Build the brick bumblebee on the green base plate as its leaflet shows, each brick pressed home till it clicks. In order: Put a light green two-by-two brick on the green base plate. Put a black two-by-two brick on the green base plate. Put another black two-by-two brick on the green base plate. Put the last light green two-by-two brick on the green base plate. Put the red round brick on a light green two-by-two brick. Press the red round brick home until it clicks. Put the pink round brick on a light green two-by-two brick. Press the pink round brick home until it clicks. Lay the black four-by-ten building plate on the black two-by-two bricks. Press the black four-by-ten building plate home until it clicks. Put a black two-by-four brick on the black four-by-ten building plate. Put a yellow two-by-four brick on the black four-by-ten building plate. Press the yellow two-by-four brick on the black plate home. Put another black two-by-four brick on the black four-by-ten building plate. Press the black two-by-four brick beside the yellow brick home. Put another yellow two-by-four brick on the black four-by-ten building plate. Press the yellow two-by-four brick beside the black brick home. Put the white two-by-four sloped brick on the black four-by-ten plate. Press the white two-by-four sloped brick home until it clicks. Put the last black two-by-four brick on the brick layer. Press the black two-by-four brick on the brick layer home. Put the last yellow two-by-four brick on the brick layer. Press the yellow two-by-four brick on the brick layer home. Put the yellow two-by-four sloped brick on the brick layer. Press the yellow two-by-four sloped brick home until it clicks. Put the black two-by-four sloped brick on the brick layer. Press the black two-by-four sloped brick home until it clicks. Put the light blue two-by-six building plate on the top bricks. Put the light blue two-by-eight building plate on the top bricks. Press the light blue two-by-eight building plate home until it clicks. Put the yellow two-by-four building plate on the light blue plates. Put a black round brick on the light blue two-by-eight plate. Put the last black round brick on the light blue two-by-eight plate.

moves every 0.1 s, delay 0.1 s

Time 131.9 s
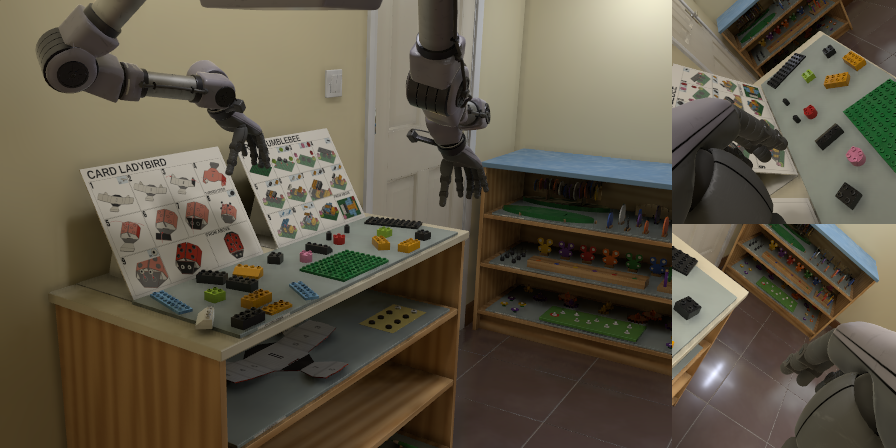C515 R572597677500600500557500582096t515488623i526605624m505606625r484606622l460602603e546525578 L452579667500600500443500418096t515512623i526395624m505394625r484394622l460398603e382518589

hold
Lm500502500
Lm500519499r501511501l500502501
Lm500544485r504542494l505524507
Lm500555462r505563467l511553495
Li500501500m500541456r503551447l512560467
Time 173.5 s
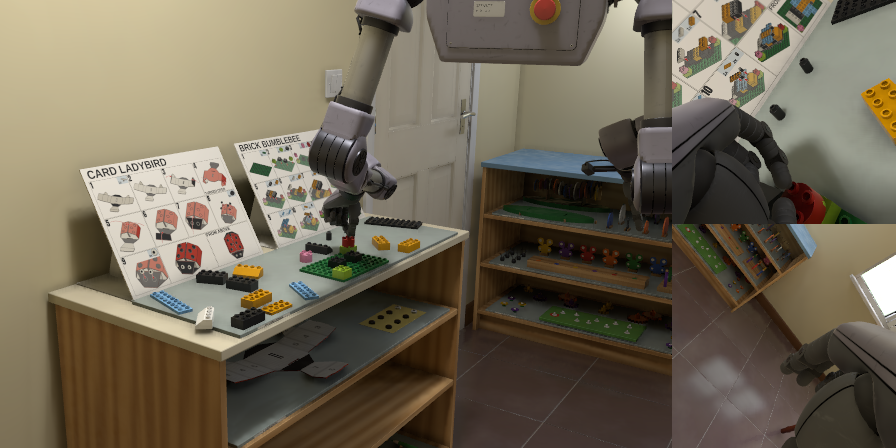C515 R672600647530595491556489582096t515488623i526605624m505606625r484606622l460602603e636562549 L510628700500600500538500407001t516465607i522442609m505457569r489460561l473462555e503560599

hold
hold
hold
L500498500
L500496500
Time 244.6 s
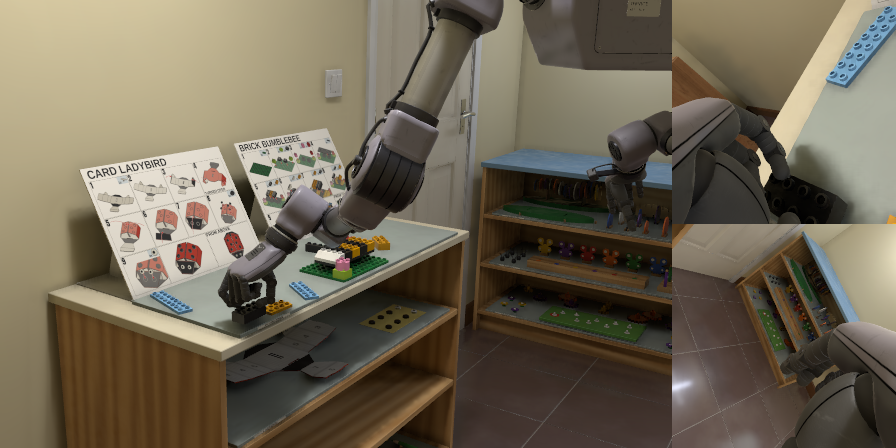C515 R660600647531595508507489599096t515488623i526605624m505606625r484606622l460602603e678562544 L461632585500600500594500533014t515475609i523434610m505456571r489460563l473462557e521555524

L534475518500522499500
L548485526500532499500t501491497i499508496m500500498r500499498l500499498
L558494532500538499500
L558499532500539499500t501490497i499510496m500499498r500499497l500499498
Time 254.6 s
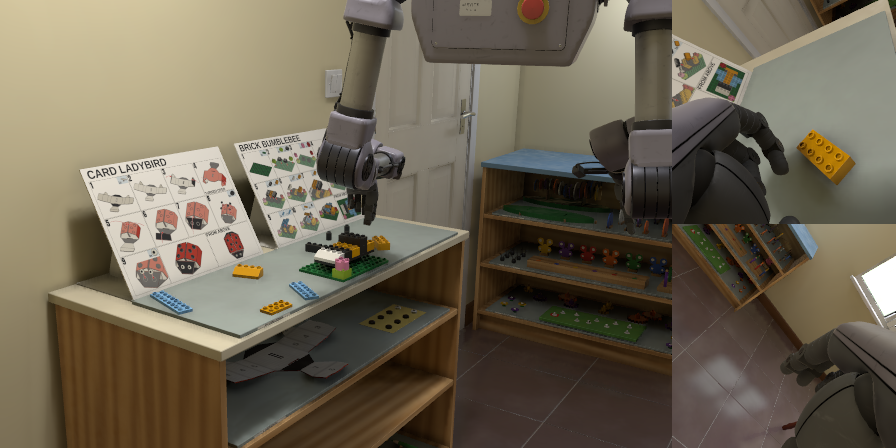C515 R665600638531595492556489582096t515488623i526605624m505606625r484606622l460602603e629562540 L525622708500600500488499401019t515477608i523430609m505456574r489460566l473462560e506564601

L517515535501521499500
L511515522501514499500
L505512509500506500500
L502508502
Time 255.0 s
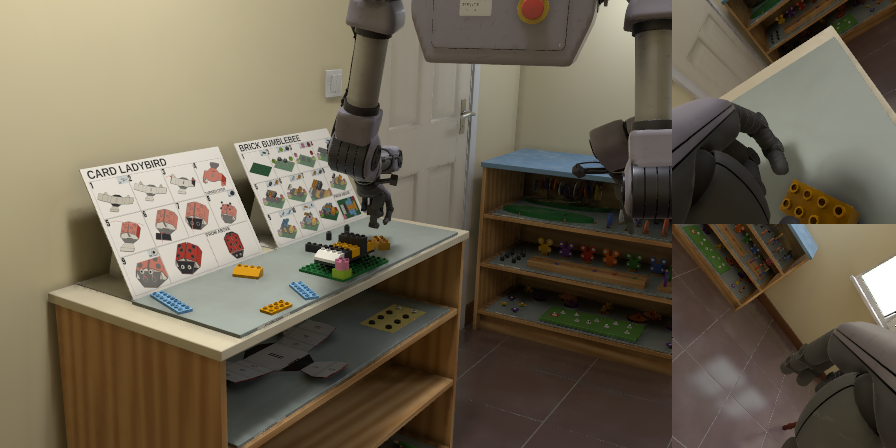C515 R665600638531595492556489582096t515488623i526605624m505606625r484606622l460602603e629562540 L531628721500600500462500408019t515477608i523430609m505456574r489460566l473462560e511562620

L500503500500500500500
hold
L500500500
hold
hold
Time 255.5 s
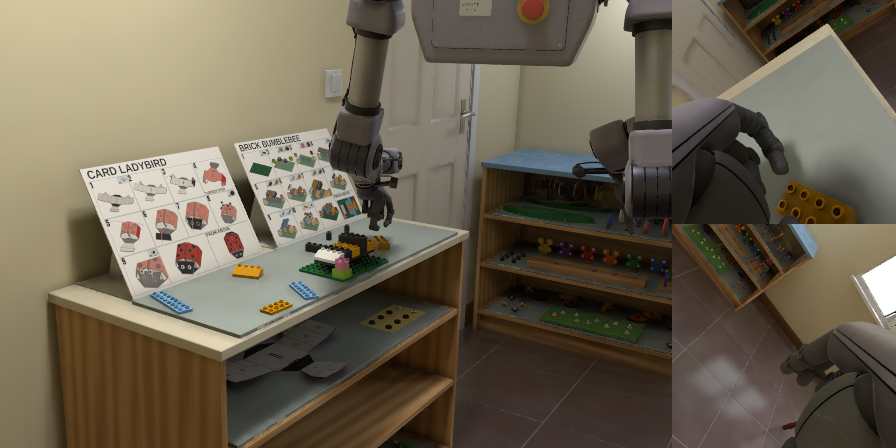C515 R665600638531595492556489582096t515488623i526605624m505606625r484606622l460602603e629562540 L532629721500600500461500408019t515477608i523430609m505456574r489460566l473462560e512562621

hold
L500510499
L500518499
L500517500
L500511501t500498500i500502500
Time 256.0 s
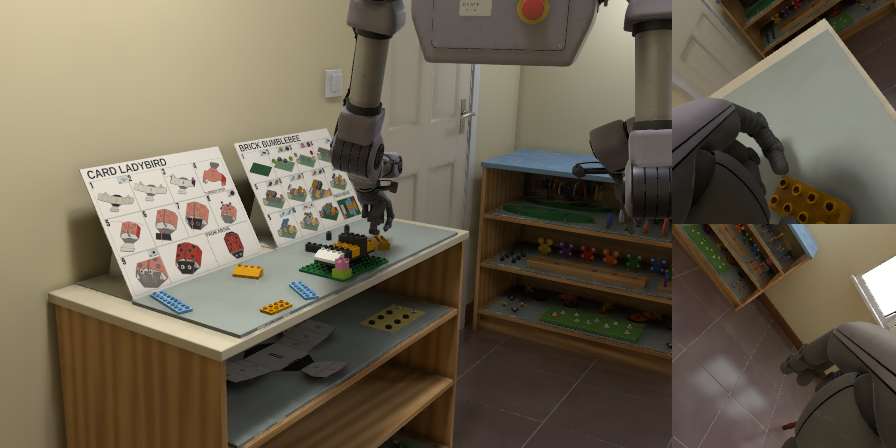C515 R665600638531595492556489582096t515488623i526605624m505606625r484606622l460602603e629562540 L532633720500600500461500408019t515477608i523430609m505456574r489460566l473462560e513562622

L500506500t500495500i499505500
L500503500
Li499505500
Lt501501499i500502499
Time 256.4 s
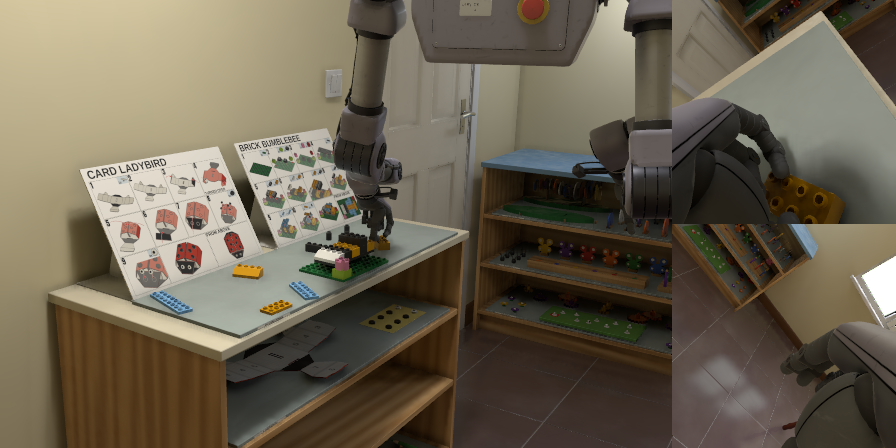C515 R665600638531595492556489582096t515488623i526605624m505606625r484606622l460602603e629562540 L532636721500600500461500408014t515474608i523433610m505456574r489460566l473462560e514562623

Lt501496498i500505498m500500498r500500498l500500498
L499499499t501491497i499508496m500500497r500500497
L500489499t501490497i499509496m500500497l500500497
L499476499t501488496i499511496m500500497r500500497
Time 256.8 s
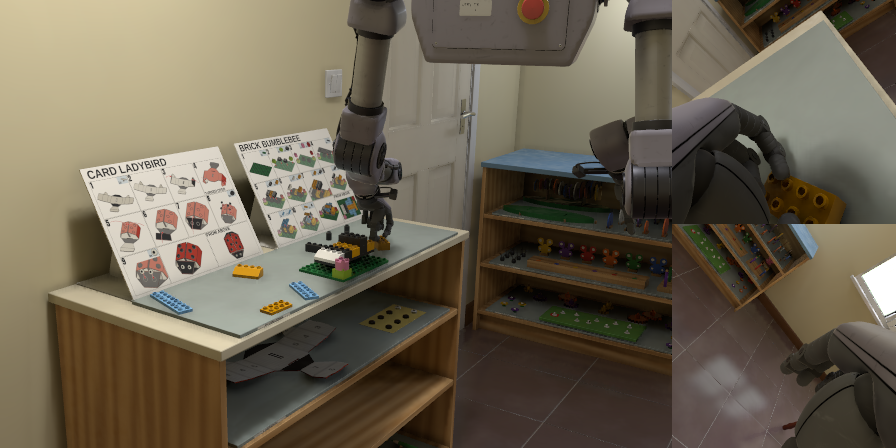C515 R665600638531595492556489582096t515488623i526605624m505606625r484606622l460602603e629562540 L532636721500600500461500408014t515475608i523434609m505456572r489460565l473462558e514562623

L496463493500496500500m500500497r500500497l500500498
L490457482500491500500m500500497l500500498
L481463466500484500500i499511495m500500497r500500497l500500498
L474473452499477500500
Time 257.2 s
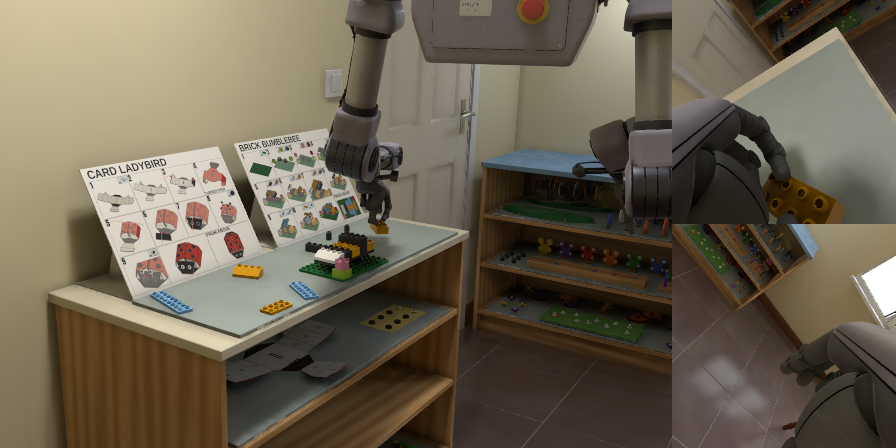C515 R665600638531595492556489582096t515488623i526605624m505606625r484606622l460602603e629562540 L530622717500600500467500406014t514475609i523435610m505456568r489460561l473462556e509563615

L470487443499473499500m500500497r500499497l500499498
L468495440500471499500
L468500441499472500500t503488495m500500497r500499498l500499498
L470501445499473500500
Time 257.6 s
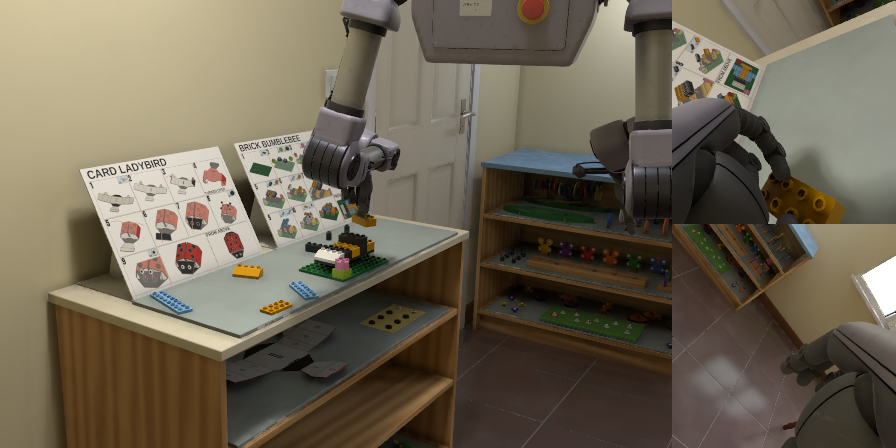C515 R665600638530595492556490582096t515488623i526605624m505606625r484606622l460602603e629562540 L518615695501600500503500400014t514475609i523435610m505456565r488459558l473462553e499561592

L478502460500480500500
L486504473500487500500m500499499r500499499l500499499
L494507488499494500500
L498508497
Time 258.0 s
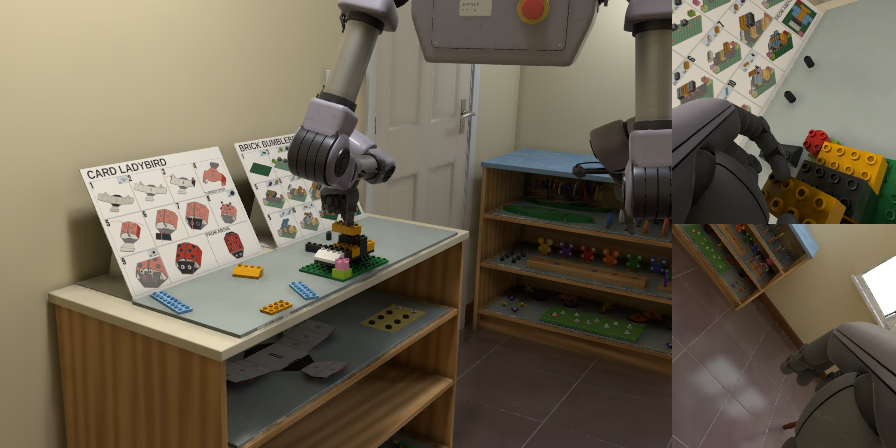C515 R665600638530595492556489582096t515488623i526605624m505606625r484606622l460602603e629562540 L508615677501600500532500405014t514475609i523434610m505456563r488458557l473461552e494556576

L499505500
L500502500
hold
hold
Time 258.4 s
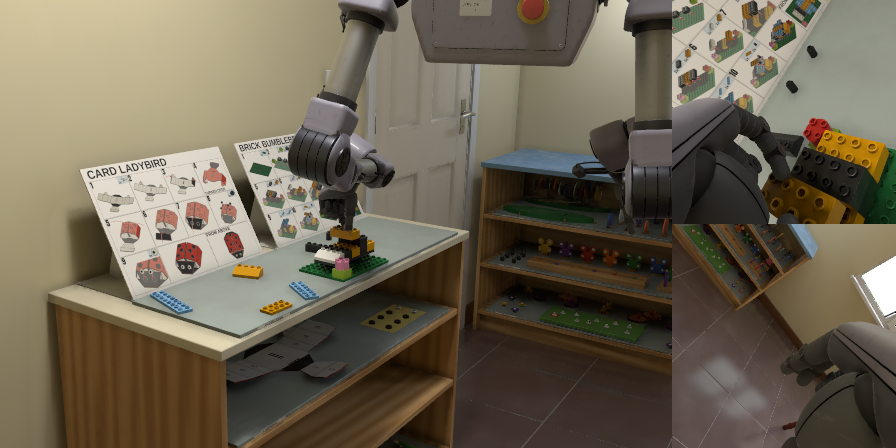C515 R665600638531595492556489582096t515488623i526605624m505606625r484606622l460602603e629562540 L507617676501600499534499406015t514475609i523434610m505455563r488458556l472460551e495557575

L500507500501500500500
L500514500502499500500
L501512500
L501507501501500499500
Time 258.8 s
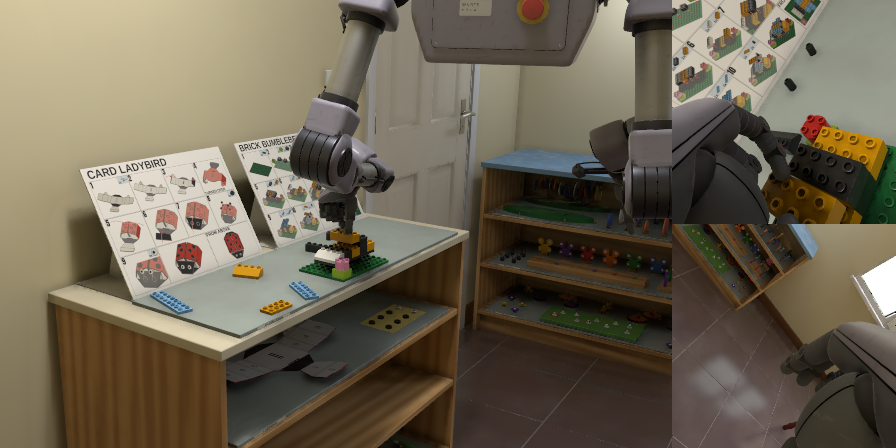C515 R665600638531595492556489582096t515488623i526605624m505606625r484606622l460602603e629562540 L507620676501600500534500406015t514475609i523434610m505455563r488458556l472460551e496557575

L500506501
L500507500
hold
hold
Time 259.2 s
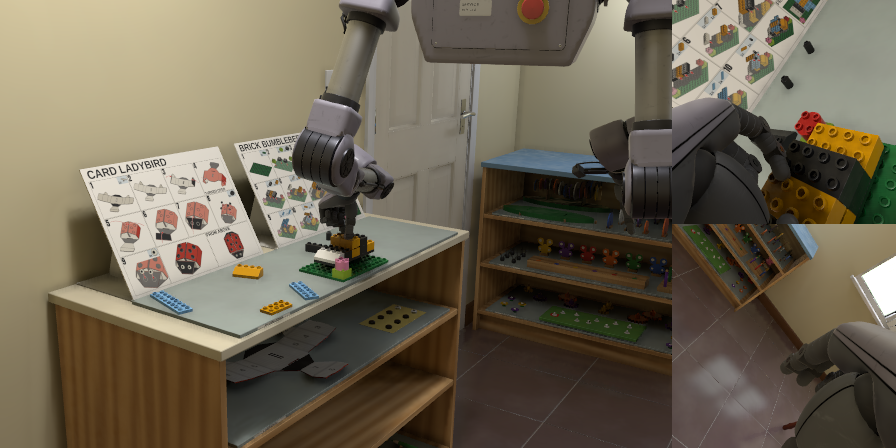C515 R665600638531595492556489582096t515488623i526605624m505606625r484606622l460602603e629562540 L507623677502600501534501406015t514475608i523435610m505455563r488458556l472460551e497557575

L500503499t502491497i499508496
L500501499t501497499i500503499
L500497500t500501500i500500501
L500493500t501498500i500502499m500501512r500502510l501502508
L500493500500498501500t502494498i500506497m500501510r500502508l501502506
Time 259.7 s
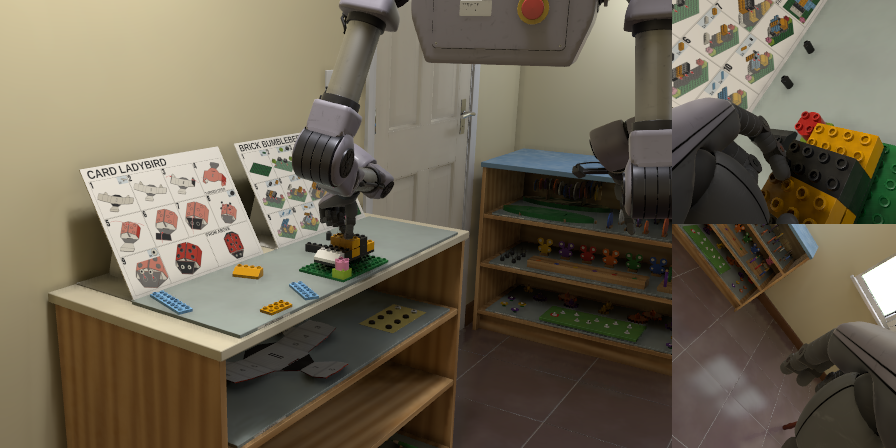C515 R665600638531595492556489582096t515488623i526605624m505606625r484606622l460602603e629562540 L508622677502600501534500406015t514475608i523434610m505455563r488458556l472461552e496557575

L500497500499496502500t502489497i499509495m500500504r500501504l500500503
L500501500t501489497i499509496m500500497r500500497l500500498
L500503500t500502502i500499503m500500503r500500503l500500502
L499508499t499505503i500496504
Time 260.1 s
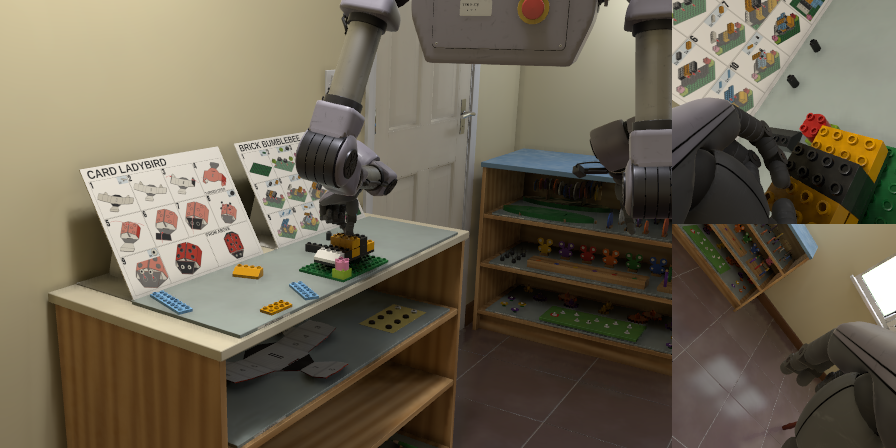C515 R665600638531595492556489582096t515488623i526605624m505606625r484606622l460602603e629562540 L507621677500600500538500407000t516464605i522444605m505456569r489460561l473462556e498558575

L500512498t500502501i500499501m500500503r500500503
L501515496500499500500t499500501i500498501m500500501r500500501
L501519494499499500500t500499502
L501518493i500496504
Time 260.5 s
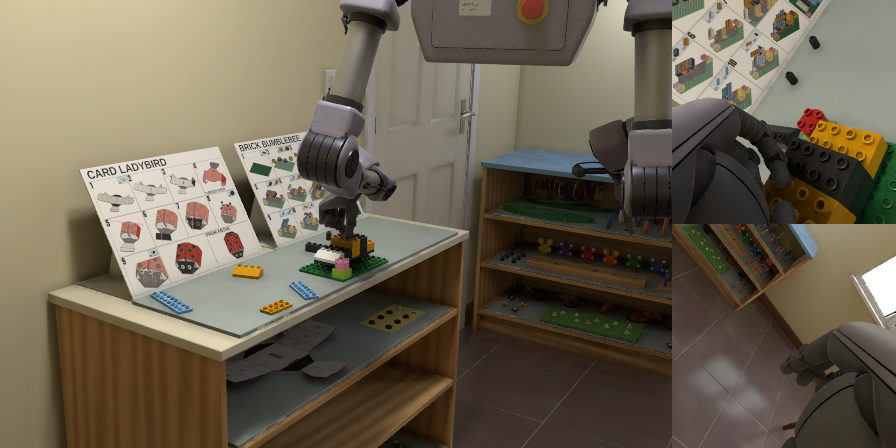C515 R665600639531595492556489582096t515488623i526605624m505606625r484606622l460602603e629562540 L507624677500600501538501408002t515467605i522442607m505457574r489460566l473462559e499558575

L501515494t500502504i500495504
L501507496t500502505i500495505
L500500498t500502506i500494506
L500496500t500504506
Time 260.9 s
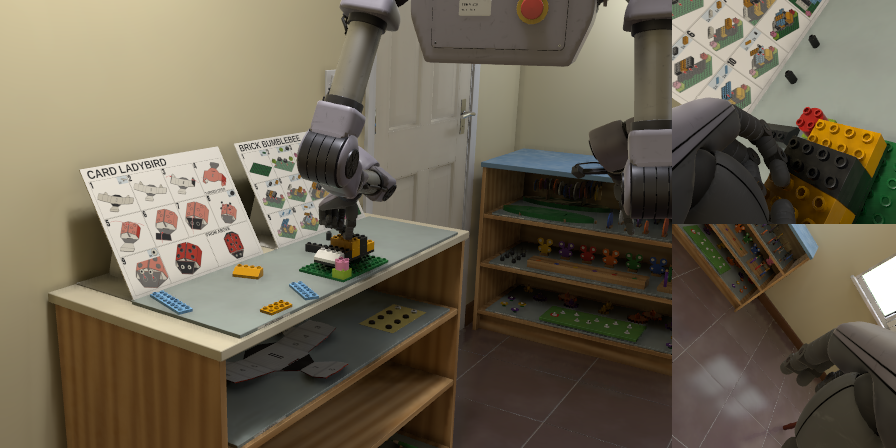C515 R665600638531595492556489582096t515488623i526605624m505606625r484606622l460602603e629562540 L507623676500600501538500408001t516465606i522441607m505457574r489460566l473462559e499558575

L500494501t500505505i500495505
L500495501i500496503
Lt500501499i500501499
Lt500499497i500503497
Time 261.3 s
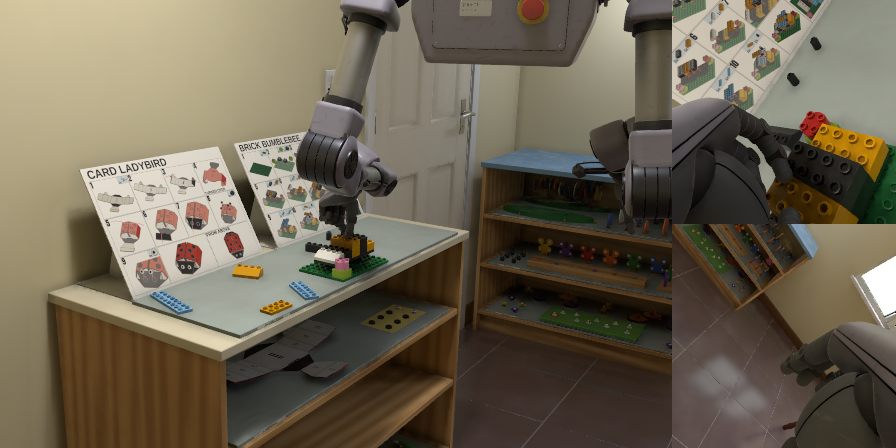C515 R665600638531595492556489582096t515488623i526605624m505606625r484606622l460602603e629562540 L507621677500600500538500408009t516470612i522435613m505457574r489460566l473462559e498558576

Lt500498497
L500499500i500502498
L500495500
L499491499t500502500i500498500
L497491499500499500500t500506500i501494500
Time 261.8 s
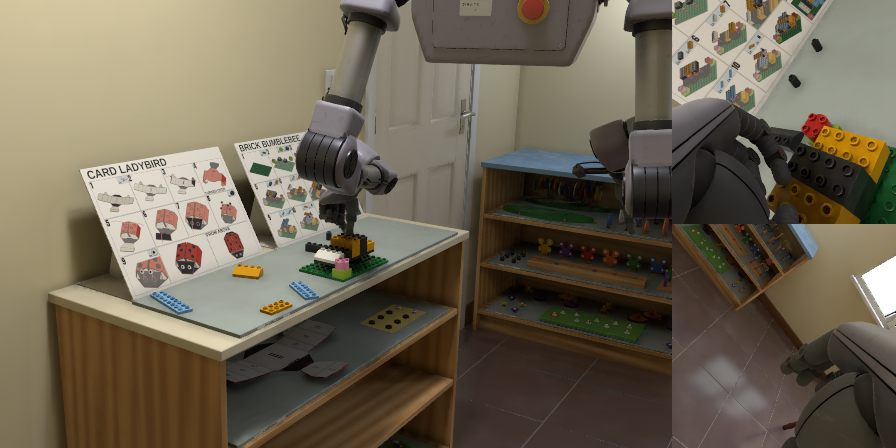C515 R665600638531595492556489582096t515488623i526605624m505606625r484606622l460602603e629562540 L507620677500600500538500408005t516468609i522439610m505457574r489460566l473462559e498558576

L493494498500496500500t500509500i501491500
L480497493500489500500t500510501i501490500
L464499486500480500500t500511500i501489500
L448500480500473500500t500512505i501489505
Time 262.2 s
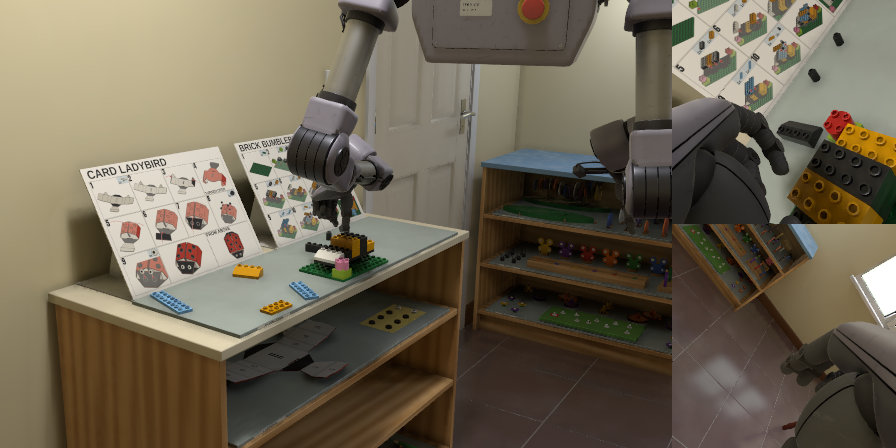C515 R665600638531595492556489582096t515488623i526605624m505606625r484606622l460602603e629562540 L501617675500600500549500413021t516478609i523428610m505457574r489460566l473462559e494556575

L440500477500468500500t500512509i501489510
L436500476500465500500t500512513i501489513
L435501476500464501500t500509510i501492510
L438502477500466501500t500505506i500495506
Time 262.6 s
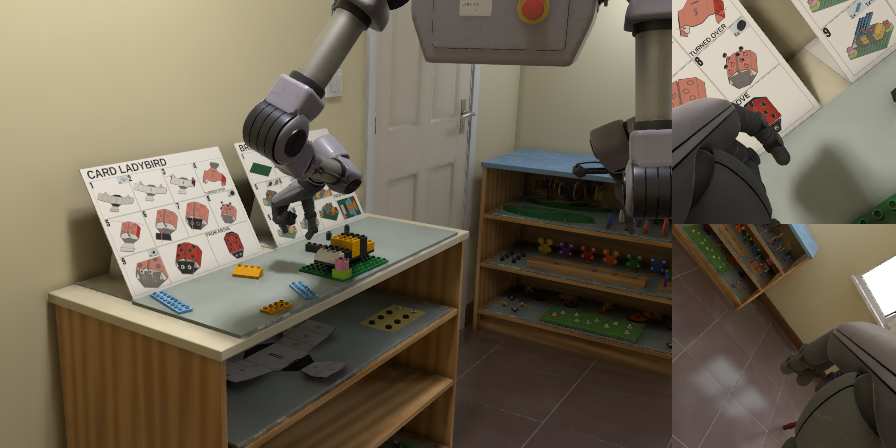C515 R665600638530595492556489582096t515488623i526605624m505606625r484606622l460602603e629562540 L476617665501600500583500444044t515494621i524413622m505457574r489460566l473462559e476547575

L441505477499468501500i500498502
L456516483499476500500
L472526489499484500500t500501500
L489528494500492500500
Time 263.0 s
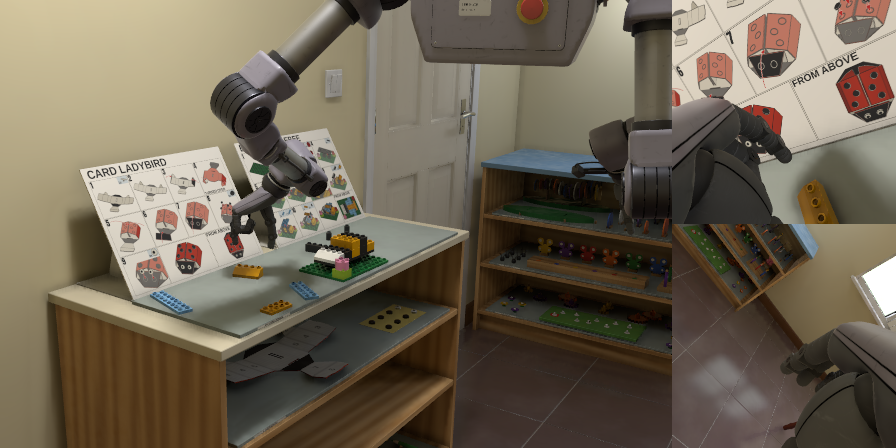C515 R664600638530595492556489582096t515488623i526605624m505606625r484606622l460602603e629562540 L454622657500600500598500482048t515496624i524410626m505457574r489460566l473462559e461536580

L497523498
L500513500
hold
hold
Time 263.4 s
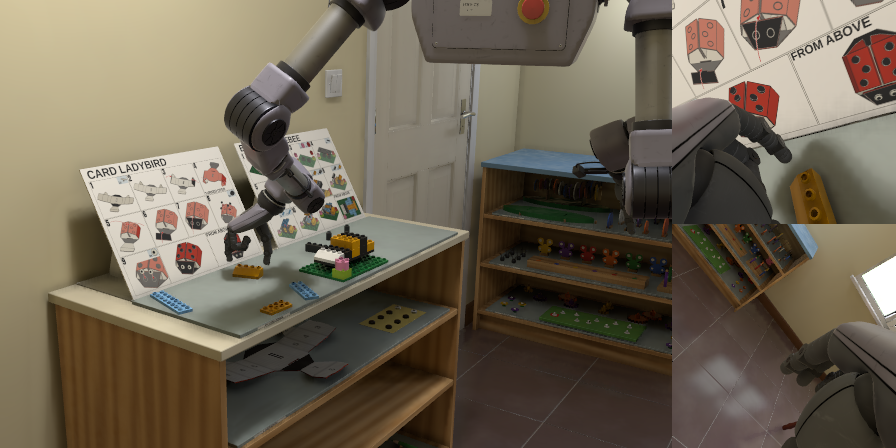C515 R665600638531595492556489582096t515488623i526605624m505606625r484606622l460602603e629562540 L452630656500600500599500486049t515498624i524409626m505457574r489460566l473462559e467542581

L500500500
L500502500
L500509500
L500516501t500498499i500502499
L500517500t500494493i500505494
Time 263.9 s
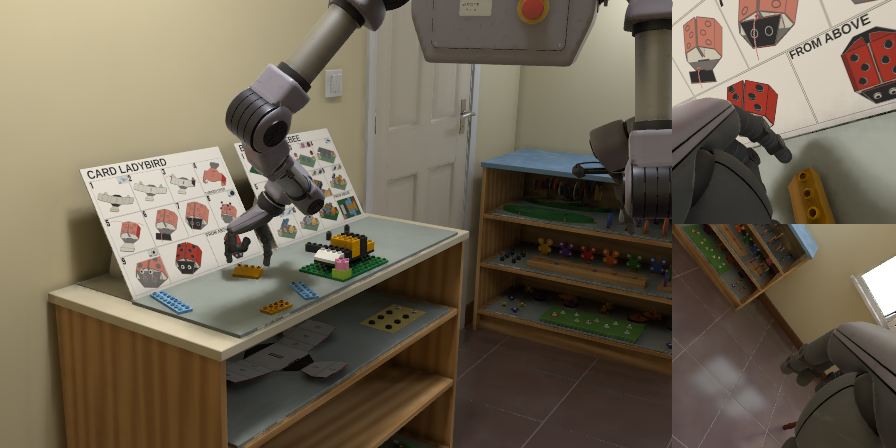C515 R665600638531595492556489582096t515488623i526605624m505606625r484606622l460602603e629562540 L452631656500600500599500486049t515498624i524409626m505457574r489460566l473462559e468543581

L500512500i500506493
L499506499t500496493i500504493
L500502500t500496493i500504493
Lt500497501i500503501
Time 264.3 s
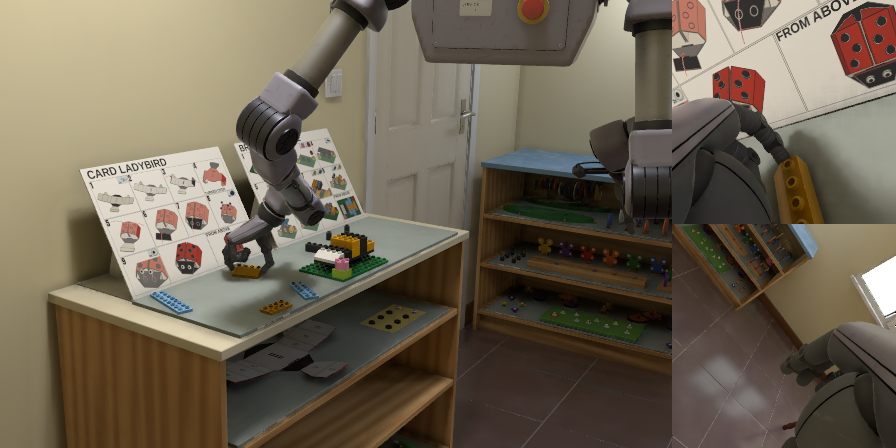C515 R665600638531595492556489582096t515488623i526605624m505606625r484606622l460602603e629562540 L452637656500600500599500486041t515492617i524416619m505457574r489460566l473462559e472546582

L500498500t500494503i499506503m500500497r500500498l500500498
L501489501500502500500t500491503i499510503r500500497
L503477502500505500500t501490501m500500497l500500497
L509463505500515500500t501490498i499510498m500500497r500500497
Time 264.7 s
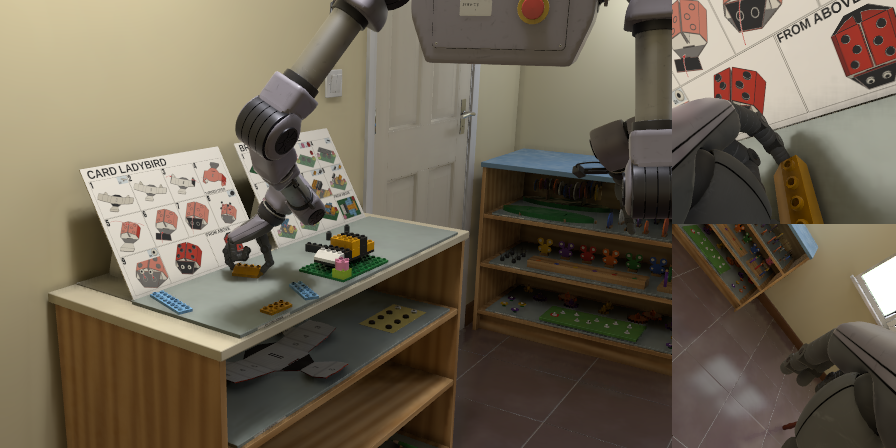C515 R665600638531595492556489582096t515488623i526605624m505606625r484606622l460602603e629562540 L453635656500600500599500485039t515490618i524417620m505457572r489460564l473462558e471545582

L516457509499526500500m500500497r500500497l500500498
L525463513499538500500m500500497l500500498
L529476515500544500500m500500497r500500497l500500498
L532487516500547500500
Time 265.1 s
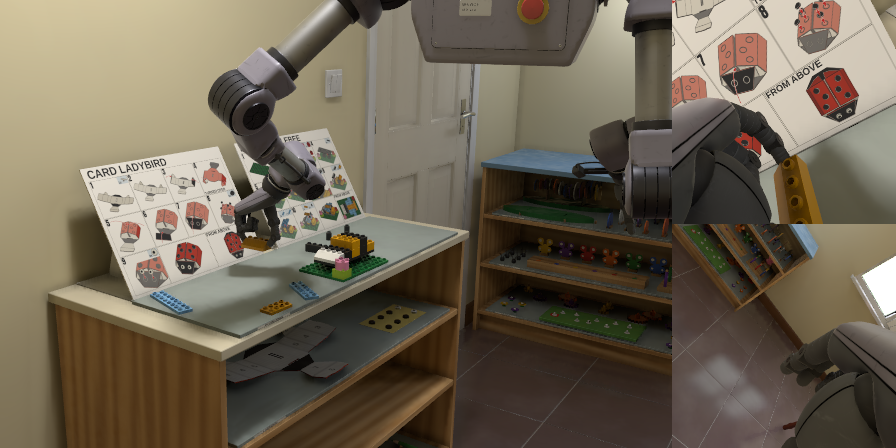C515 R665600638530595492556489582096t515488623i526605624m505606625r484606622l460602603e629562540 L459619660500600500588500452037t515489618i524416619m505457568r489460561l473462555e459533578

L531495516500547499500t502492499m500500497r500499497l500499498
L531499516500548499500
L530501516501547499500
L529501515501545499500m500499498r500499499l500499498
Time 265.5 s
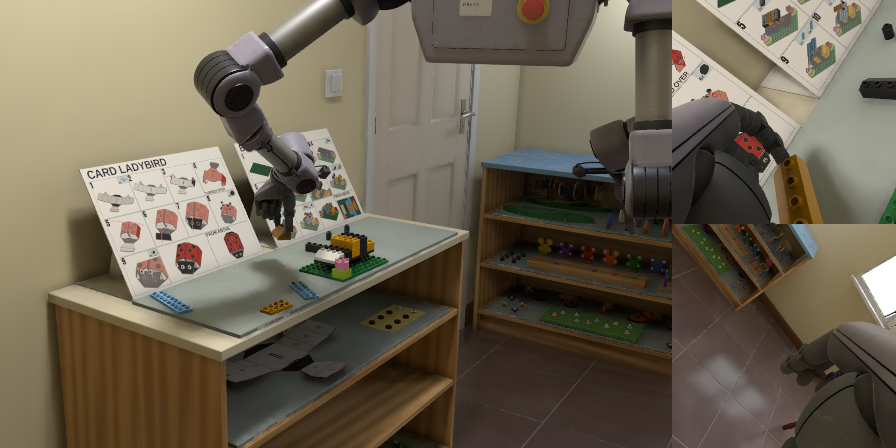C515 R665600638531595492556489582096t515488623i526605624m505606625r484606622l460602603e629562540 L472616666499600499537500407038t515490617i524417619m505457565r488459557l473461553e454526579

L528500515500542499500
L526500515500540499500
L523500514500537499500m500499499r500499499l500499500
L522500513500536500500
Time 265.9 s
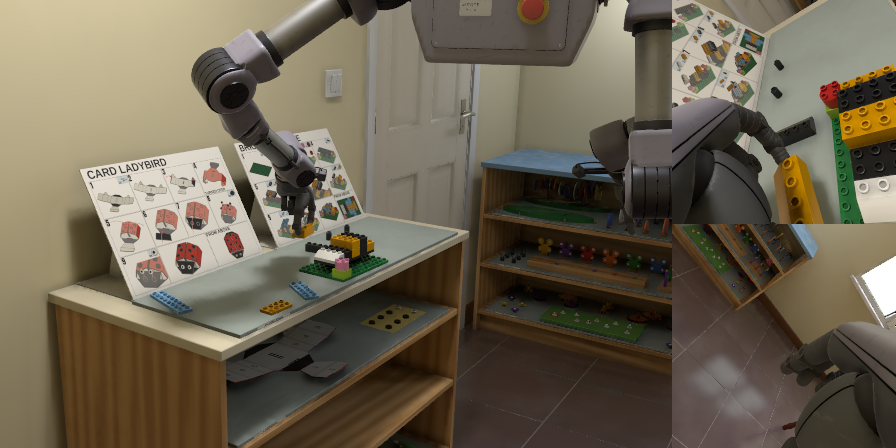C515 R665600638531595492556489582096t515488623i526605624m505606625r484606622l460602603e629562540 L484616672500600499475499403039t515490617i524417619m505456563r488458557l472460551e452526584

L522500513500536500500
L524500513500536500500
L525500513500538500500
L527500514499542500500
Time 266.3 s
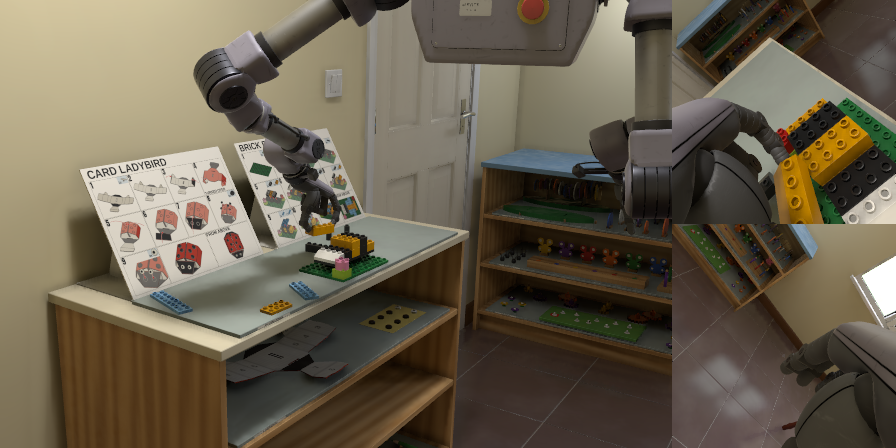C515 R665600638531595492556489582096t515488623i526605624m505606625r484606622l460602603e628562540 L494616678499600500430500429039t515490617i524417619m505455562r488457556l472460551e451527596

L531499516499547499500
L532499517499548499500
L532499516499547499500
L531500516499547500500
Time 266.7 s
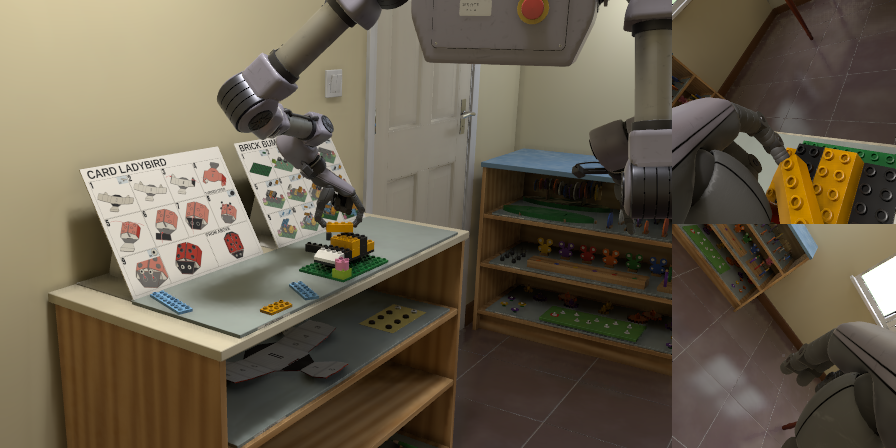C515 R665600638531595492556489582096t515488623i526605624m505606625r484606622l460602603e628562540 L506616684500600501401500485039t515490617i524417619m505455562r488457556l472460551e462540610

L526501514499540501500
L519502510499529501500
L511505505499517501500
L504508501499507501500
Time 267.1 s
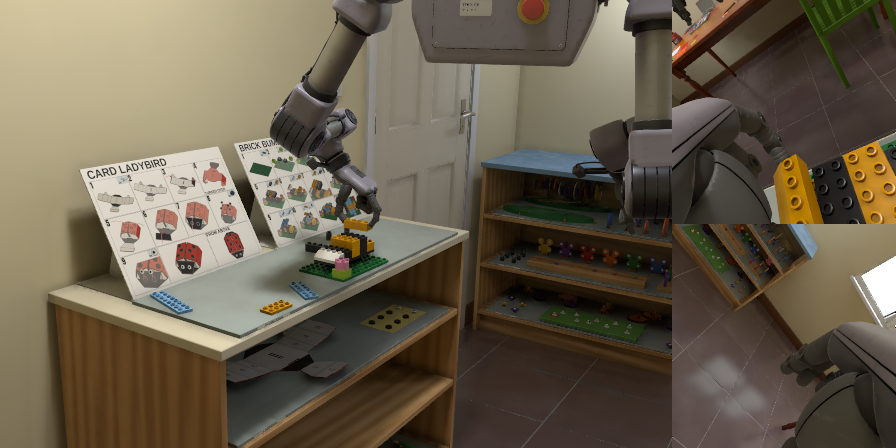C515 R665600638531595492556489582096t515488623i526605624m505606625r484606622l460602603e628562540 L517616690501600501409500541039t515490617i524417619m505455562r488457556l472460551e485552625

L501507500
L500504499
hold
hold
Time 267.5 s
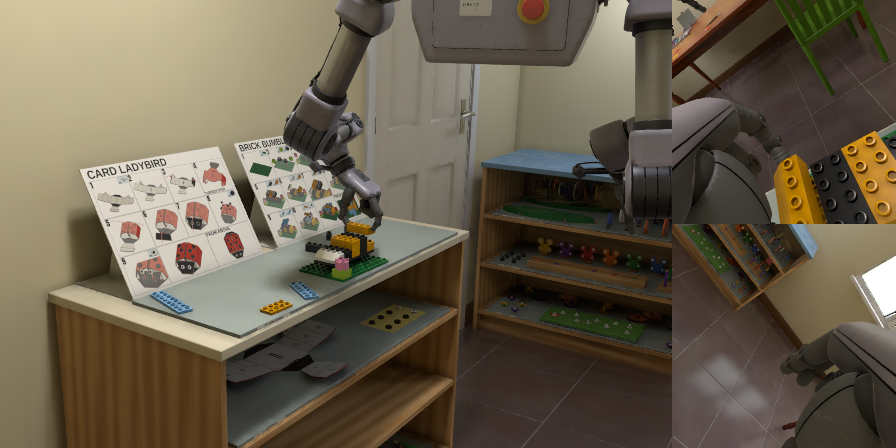C515 R665600638531595492556489582096t515488623i526605624m505606625r484606622l460602603e629562540 L518619690500600500411500546039t515490617i524417619m505455562r488457556l472460551e489554627

hold
L499501501499500500500
L499503502498499500500
L500507501
L500510500
